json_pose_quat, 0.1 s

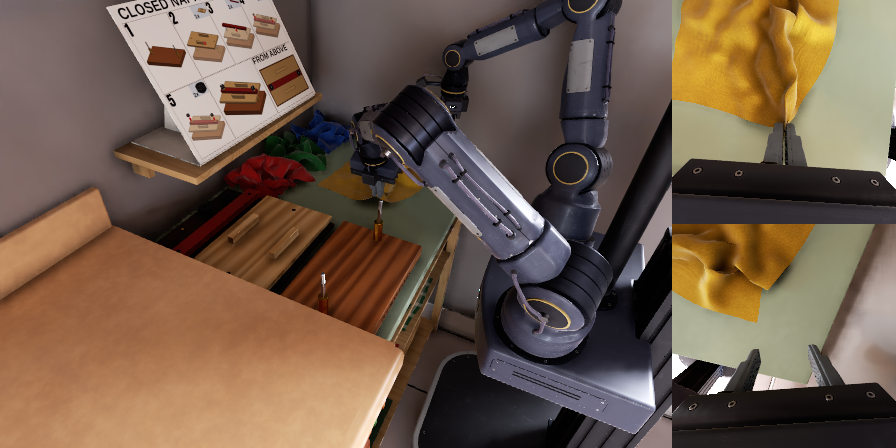R 402 -400 103, 0 0 -100, 34 -94 0, 60. L 482 -95 59, 0 -34 -94, -100 0 0, 3. Base. Camera 161 797 680, 35 -71 -61, -89 -45 1
{"right": {"position": [0.402, -0.400, 0.103], "rotation": [0.001, 0.985, 0.172, 0.001], "gripper": 0.060}, "left": {"position": [0.482, -0.095, 0.059], "rotation": [0.122, 0.697, -0.696, 0.120], "gripper": 0.003}, "base": [0.000, 0.000, 0.000]}

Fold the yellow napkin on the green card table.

{"right": {"position": [0.402, -0.398, 0.102], "rotation": [0.000, 0.988, 0.157, 0.001]}, "left": {"gripper": 0.005}}
